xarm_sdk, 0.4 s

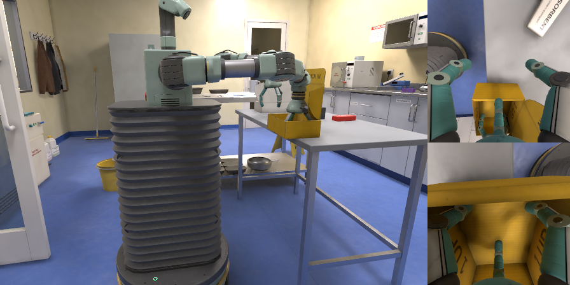R 588 -36 817, -1 1 -100, -80 60 1, 103, tips 0 -60 147, 51 29 147, -51 29 146. L 588 234 919, 9 -1 -100, 84 54 7, 105, tips 0 60 147, 53 -30 147, -53 -31 147. Base. Camera 9 -1133 1071, 17 95 -25, 98 -17 -1
right.set_servo_cartesian([588.5, -36.5, 816.9, 179.3, -0.1, -126.6])
right.set_gripper_position(615)
right.move_thumb(0.0, -60.0, 146.6)
right.move_index(51.2, 29.5, 146.6)
right.move_middle(-51.2, 29.4, 146.4)
left.set_servo_cartesian([588.3, 234.2, 919.3, 175.9, 3.0, 122.6])
left.set_gripper_position(630)
left.move_thumb(0.0, 60.3, 146.6)
left.move_index(52.6, -30.2, 146.5)
left.move_middle(-52.8, -30.5, 146.7)
base.move(0.0, 0.0, 0.0)

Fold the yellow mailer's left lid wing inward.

right.set_servo_cartesian([586.3, -37.5, 805.9, 178.3, -1.1, -126.4])
right.set_gripper_position(614)
right.move_thumb(0.0, -59.6, 147.1)
right.move_index(51.3, 29.3, 146.6)
right.move_middle(-50.6, 29.2, 146.7)
left.set_servo_cartesian([641.6, 268.8, 916.6, 173.3, 5.6, 125.0])
left.move_thumb(0.0, 60.4, 146.5)
left.move_index(53.1, -30.3, 147.0)
left.move_middle(-52.7, -30.5, 146.7)
base.move(0.0, 0.1, 0.0)
